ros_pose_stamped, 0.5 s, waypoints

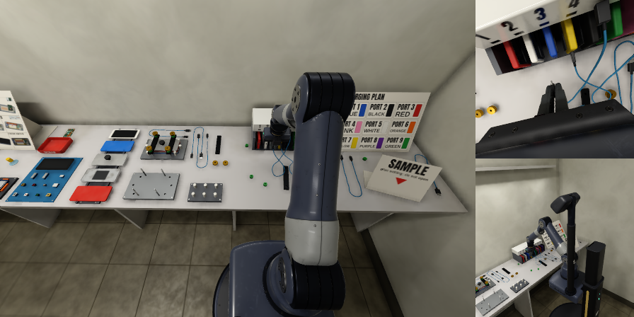R 606 -16 877, 16 -1 -99, -2 -100 0, 6. Base. Head 0 52. Camera 17 153 1541, 61 0 -79, 0 -100 0
pose: {position: {x: 0.6065, y: -0.0159, z: 0.8773}, orientation: {x: 0.997, y: -0.008, z: 0.079, w: 0.003}}
gripper: {position: 0.0058}
base: {forward: 0.0000, left: 0.0000, turn_left: 0.000}
head: {pan: 0.000, tilt: 0.909}

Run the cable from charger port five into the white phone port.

pose: {position: {x: 0.6307, y: 0.0034, z: 0.8335}, orientation: {x: 0.997, y: -0.004, z: 0.073, w: -0.001}}
gripper: {position: 0.0000}
base: {forward: 0.0001, left: 0.0000, turn_left: 0.000}
head: {pan: -0.003, tilt: 0.906}
